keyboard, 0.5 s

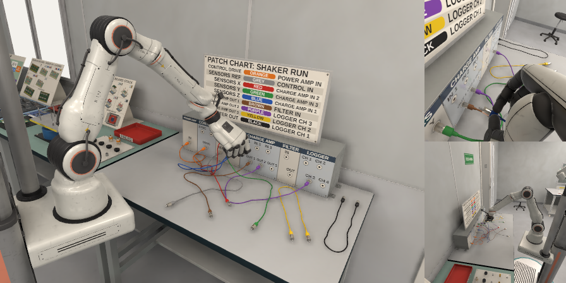R 116 588 1180, 13 92 37, 81 12 -57, 0, tips 25 53 154, 26 79 156, 9 64 89, -15 61 79, -31 59 72. Base. Camera 705, 1 41 91, 100 -3 0

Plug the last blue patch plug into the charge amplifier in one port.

> thumb -2 -9 5 index -2 9 5 middle 0 1 -2
